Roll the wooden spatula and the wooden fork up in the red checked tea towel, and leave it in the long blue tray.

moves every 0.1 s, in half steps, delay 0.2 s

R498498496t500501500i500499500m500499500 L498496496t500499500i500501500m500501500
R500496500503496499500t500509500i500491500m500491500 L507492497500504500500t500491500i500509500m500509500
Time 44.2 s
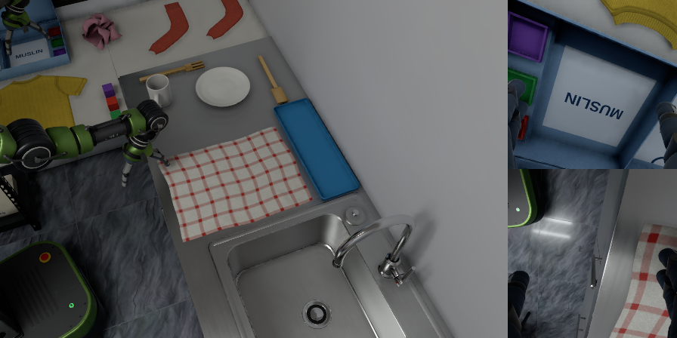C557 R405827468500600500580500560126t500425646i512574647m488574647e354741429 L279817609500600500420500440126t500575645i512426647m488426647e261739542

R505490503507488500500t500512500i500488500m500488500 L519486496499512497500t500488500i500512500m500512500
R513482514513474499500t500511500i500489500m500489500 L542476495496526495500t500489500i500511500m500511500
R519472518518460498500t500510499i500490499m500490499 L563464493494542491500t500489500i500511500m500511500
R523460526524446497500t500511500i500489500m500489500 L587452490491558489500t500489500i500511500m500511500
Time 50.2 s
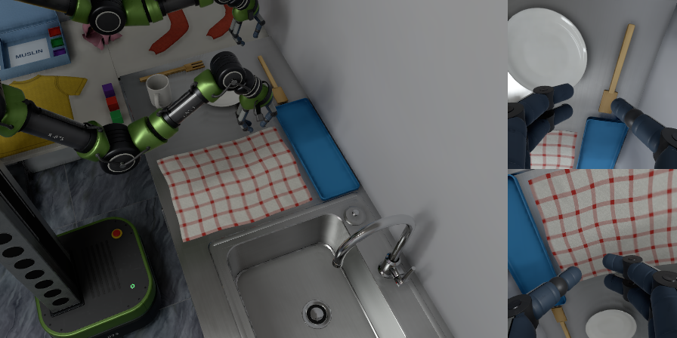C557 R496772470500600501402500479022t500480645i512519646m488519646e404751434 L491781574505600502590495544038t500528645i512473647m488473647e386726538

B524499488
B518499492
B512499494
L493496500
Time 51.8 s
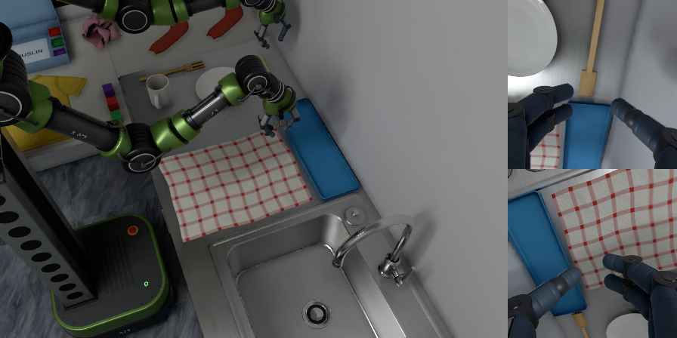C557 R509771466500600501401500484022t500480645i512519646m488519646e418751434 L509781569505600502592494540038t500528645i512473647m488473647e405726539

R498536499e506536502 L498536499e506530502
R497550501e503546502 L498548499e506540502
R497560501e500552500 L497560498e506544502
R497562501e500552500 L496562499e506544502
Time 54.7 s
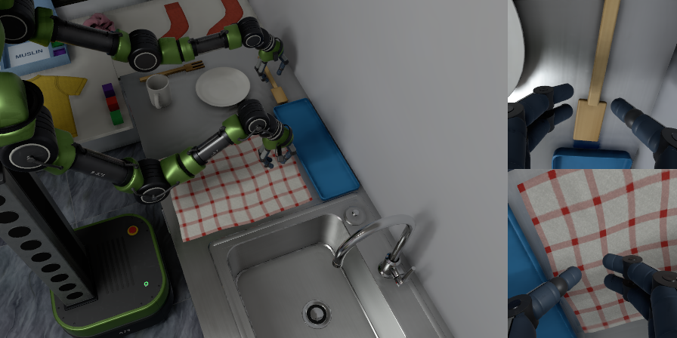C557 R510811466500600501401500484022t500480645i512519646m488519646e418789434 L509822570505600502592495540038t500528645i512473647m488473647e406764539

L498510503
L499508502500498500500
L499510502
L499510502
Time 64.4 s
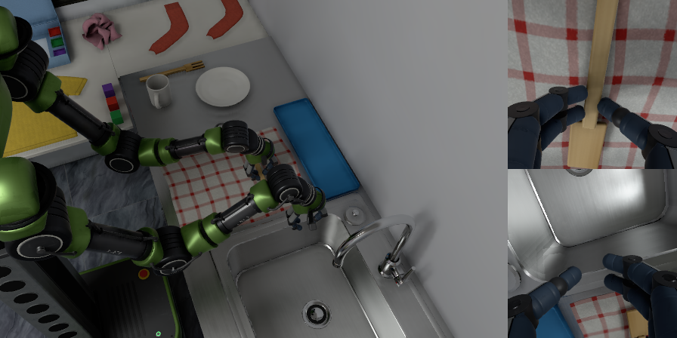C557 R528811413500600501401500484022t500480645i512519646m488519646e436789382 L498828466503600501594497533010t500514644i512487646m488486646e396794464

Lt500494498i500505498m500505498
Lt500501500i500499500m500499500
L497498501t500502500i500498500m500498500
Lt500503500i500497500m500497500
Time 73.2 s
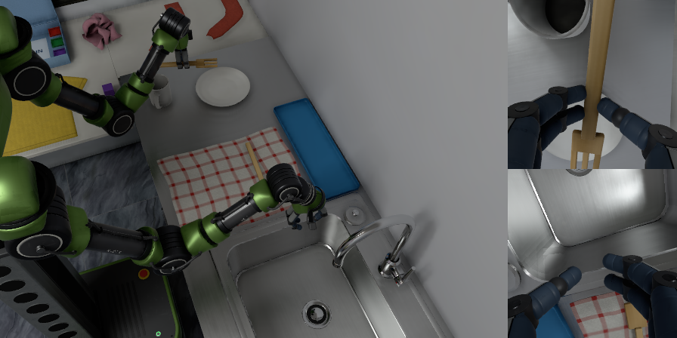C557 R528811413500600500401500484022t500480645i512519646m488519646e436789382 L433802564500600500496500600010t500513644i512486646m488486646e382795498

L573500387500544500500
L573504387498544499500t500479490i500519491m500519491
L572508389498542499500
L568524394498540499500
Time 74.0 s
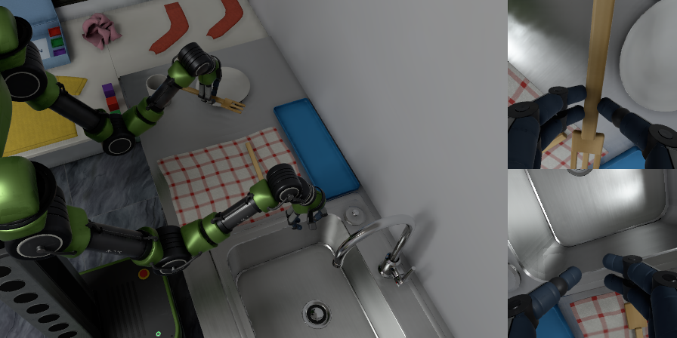C557 R528811413500600501401500484022t500480645i512519646m488519646e436789382 L459805526500600500545500589010t500513644i512487646m488486646e385798482

L561562404498538499500
L565544399501538498500
L568526394501540498500
L572510389499542497500
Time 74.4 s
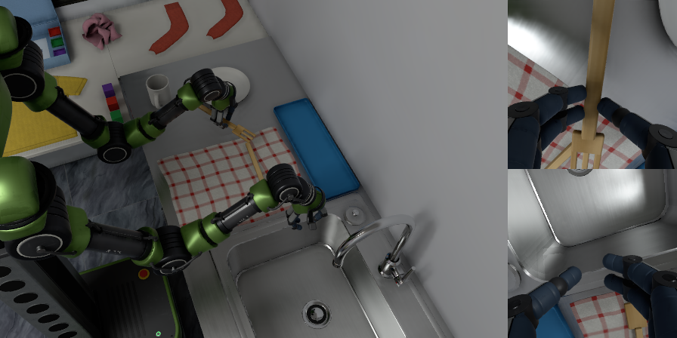C557 R528811413500600501401500484022t500480645i512519646m488519646e436789382 L470817510500600500564500577010t500513644i512487646m488486646e384799476

L574502389498544499500
L572500389498544499500
L573502390498542499500
L565508399498538499500
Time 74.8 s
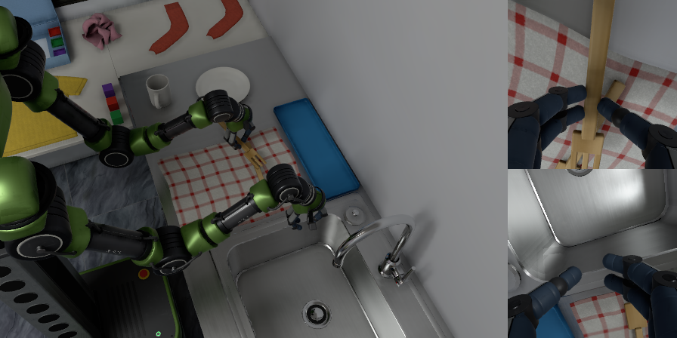C557 R528811413500600501401500484022t500480645i512519646m488519646e436789382 L483821491500600501581500559010t500513644i512487646m488486646e389798471

L553516415498532499500
L536524440498524499500
L521528466
L507526486500506500500
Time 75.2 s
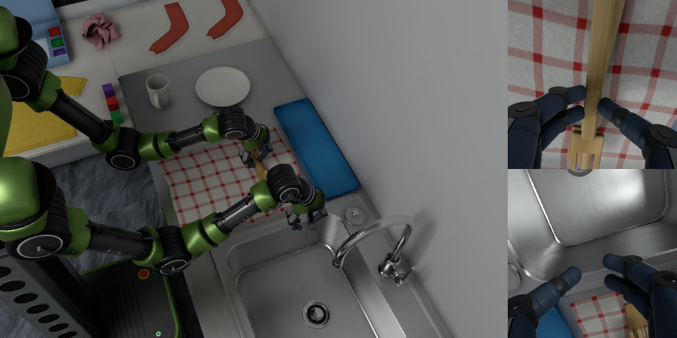C557 R528811413500600501401500484022t500480645i512519646m488519646e436789382 L495823473500600500592500538010t500513644i512487646m488486646e396794466

L501518496
L498510499
L497504501499500497500
L497500501
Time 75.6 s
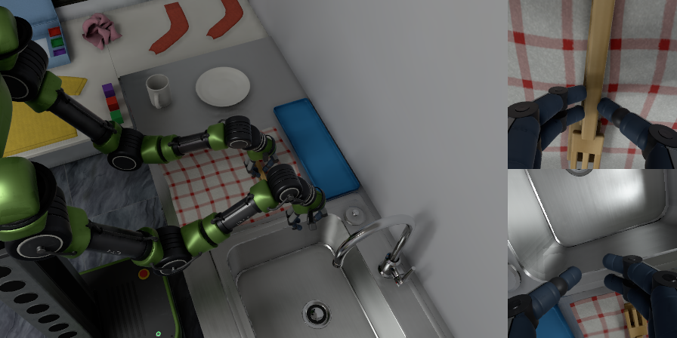C557 R528811413500600501401500484022t500480645i512519646m488519646e436789382 L498827469499600500595500532010t500513644i512487646m488486646e397793465

hold
hold
L496498499
L494498498t500485494i500515494m500515494
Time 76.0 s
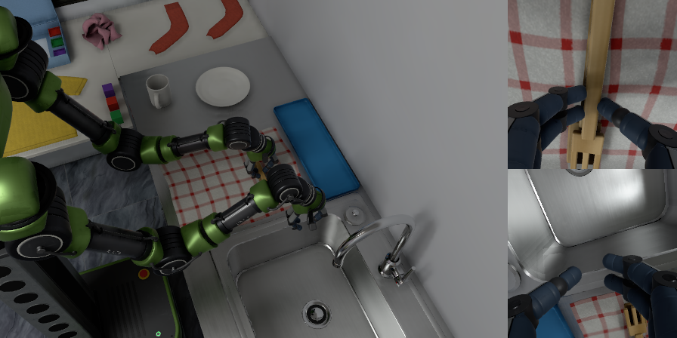C557 R528811413500600501401500484022t500480645i512519646m488519646e436789382 L498828469501600500595499532010t500513644i512487646m488486646e397794465

Lt500495498i500505498m500505498
Lt500501500i500499500m500499500
Lt500502500i500498500m500498500
Lt500502500i500497500m500497500
L497498501t500503500i500496500m500496500
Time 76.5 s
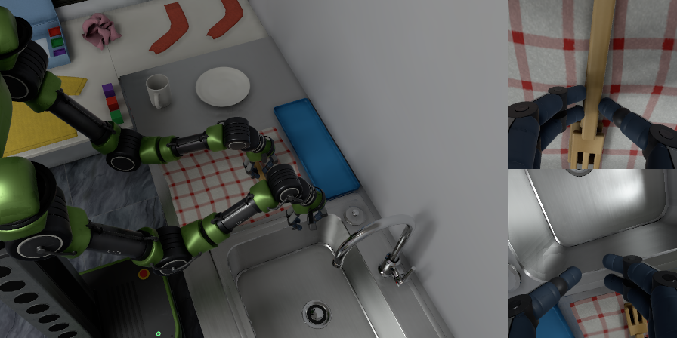C557 R528811413500600501401500484022t500480645i512519646m488519646e436789382 L497828468500600500595500532013t500515644i512486646m488486646e396794465

Lt500507500i500493500m500494500
Lm500494500
L497498501t500505501
hold
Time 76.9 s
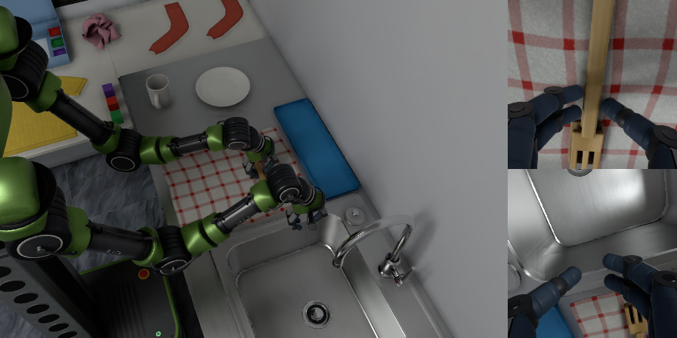C557 R528811413500600501401500484022t500480645i512519646m488519646e436789382 L497828468501600500595500532021t500519645i512481646m488481646e396794465

hold
hold
Rt500498500i500502500m500502500 L497496501
R498502511500498500500 L497490501t500496499i500503500m500503500
R499504523500496500500t500498500 L499482502t500498500i500501500m500502500
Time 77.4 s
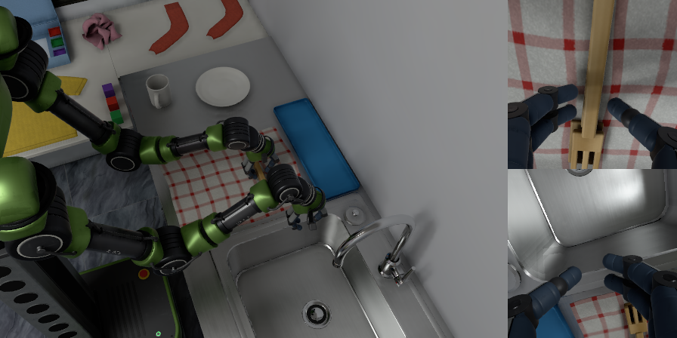C557 R528811413500600501401500484022t500480645i512519646m488519646e436789382 L497828468500600500595500532030t500524646i512477646m488477646e396794465

R500510546500494500500 L502472511t500495498i500504499m500503499
R501516566500490500500 L503466527500498500500t500501500i500500501m500500501
R500522580500488500500 L508470552500496500500i500500501
R502522589500488500500 L513480577500494500500t500502501m500499500
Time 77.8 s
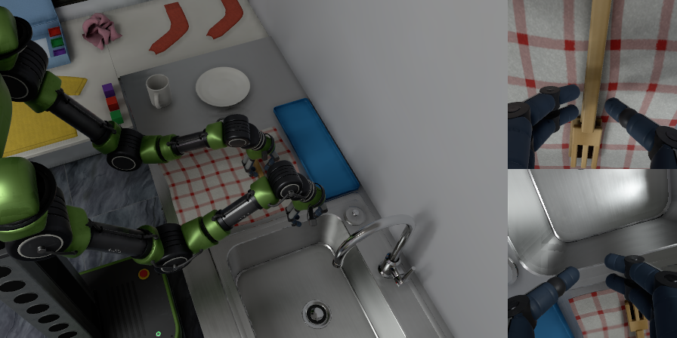C557 R528812418500600501402500482026t500478645i512521646m488521646e437789383 L498825469501600500595499532024t500520644i512480646m488479646e397794465

R504522590498488499500 L519488596500492500500
R502522589498488499500 L523492608500490500500
R501522586501486498500 L522494612500490500500i500500499
R500520580501488498500 L522494612500490500500
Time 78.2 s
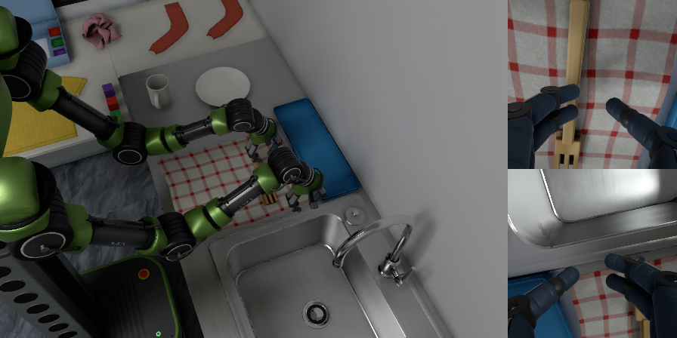C557 R529816433499600500403499475026t500478645i512521646m488521646e438786389 L500821482500600500593500536027t500522645i512479647m488479646e400791469

R500514563501490498500 L520494608500490500500
R498510545 L520494601500490500500
R499504523500496500500 L516494582
R498502511 L511496558501496498500
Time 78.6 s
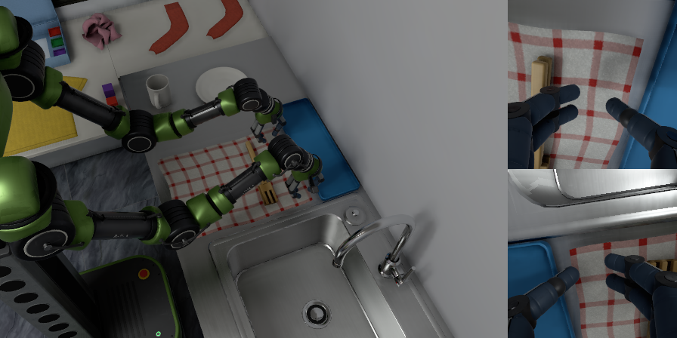C557 R530820446500600500405500468026t500478645i512521646m488521646e440781396 L505821502500600500591500542027t500522645i512479646m488479646e406787477

L503498531
L499498512503498499500
hold
hold
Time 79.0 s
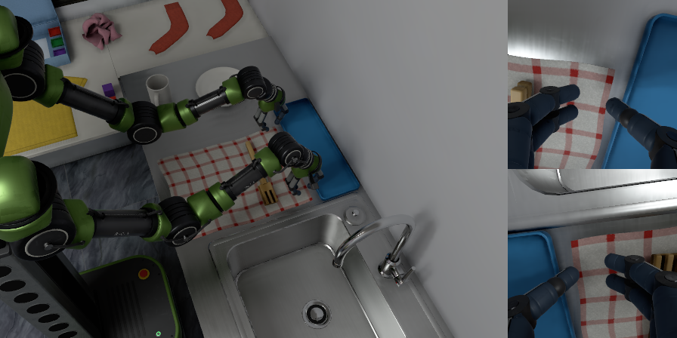C557 R530821449500600499406500467026t500478645i512521646m488521646e441780397 L507821512500600500590500544027t500522645i512479646m488479646e409783482

L498498499500500500500
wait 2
L498498499
R499498497
hold
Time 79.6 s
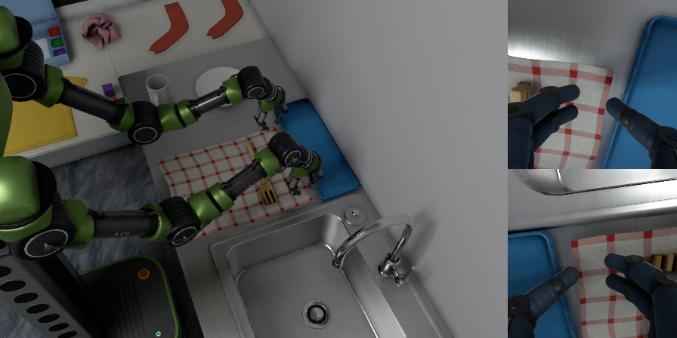C557 R530820449500600500406500467026t500478645i512521646m488521646e441780397 L507820512500600500590500544027t500522645i512479646m488479646e409783482

hold
hold
R500510500 L498512499
R501524498 L497524498
R501540498 L496540499
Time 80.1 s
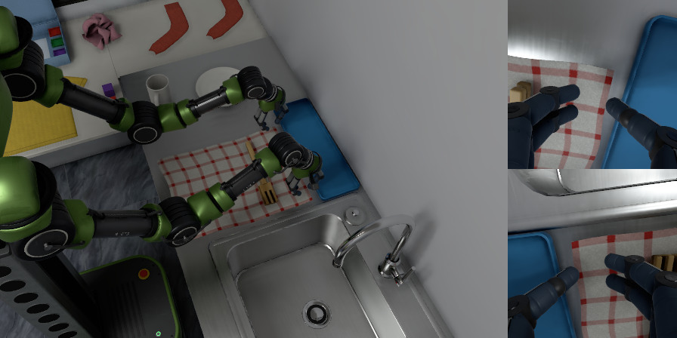C557 R530821448500600500406500467026t500478645i512521646m488521646e441780397 L507820512500600500590500544027t500522645i512479646m488479646e409783482

R502546497 L496546499
R501544498 L498544499
R498536499 L498536499
R498524499 L498524499
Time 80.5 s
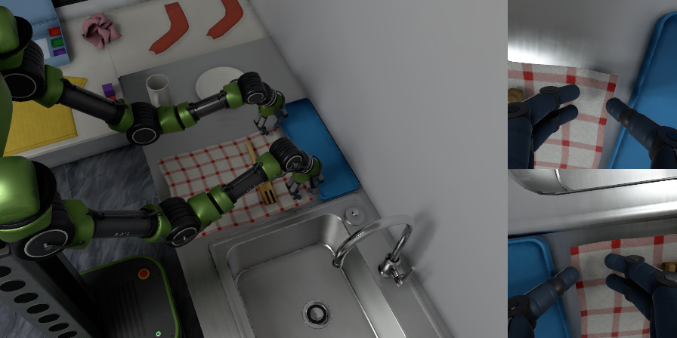C557 R531827448500600499406500467026t500478645i512521646m488521646e441780397 L507827512500600500590500544027t500522645i512479646m488479646e408784482

R497514498t500504500i500497500m500497500 L497514498t500496500i500503500m500503500
R497506498t500505500i500496500m500496500 L496506499i500504500m500504500
R492506497 L494504498t500496500
Rt500504500i500496500m500496500 L492504497t500496500i500504500m500504500
